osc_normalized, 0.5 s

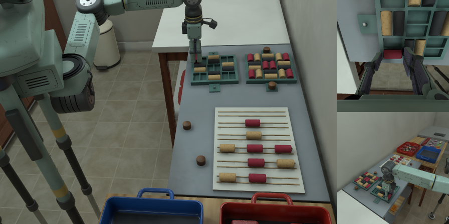R 696 254 49, 0 0 -100, -33 -94 0, 52. Base. Camera 372 -874 795, 12 74 -66, 96 -25 -11

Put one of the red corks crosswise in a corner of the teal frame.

[0.006, -0.003, 0.037, 0.031, -0.002, 0.000, 0.52, 0.000, 0.000, 0.000]
